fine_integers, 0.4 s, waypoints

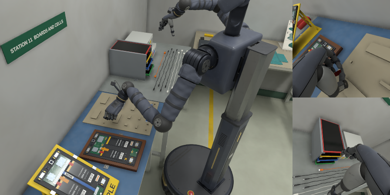R 504 -38 428, 0 0 -100, 100 0 0, 96, tips 15 -12 123, 21 106 124, 4 106 125, -13 107 122, -28 104 102. L 408 492 45, 14 3 -99, 14 -99 -1, 4, tips 18 -32 106, 18 -59 108, 7 -44 66, -10 -42 59, -22 -40 53. Base. Camera -428 1020 957, 57 -55 -61, -67 -74 5
50429,-3789,42827,-22210,-22209,6,9600,1493,-1205,12306,2112,10564,12424,394,10632,12532,-1255,10668,12163,-2816,10435,10223,40839,49194,4462,-31069,-2201,-2242,401,1789,-3247,10621,1848,-5903,10804,667,-4394,6637,-1031,-4174,5906,-2155,-4040,5328,0,0,0

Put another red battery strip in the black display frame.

50427,-3768,42833,-22215,-22212,2,9600,1492,-1200,12307,2112,10562,12425,393,10631,12533,-1256,10666,12164,-2816,10434,10224,33930,56030,4447,-30154,-6892,-2072,0,1829,-3465,10493,1875,-5570,10669,665,-4395,6627,-965,-4118,5977,-2075,-4032,5397,-2,4,-1
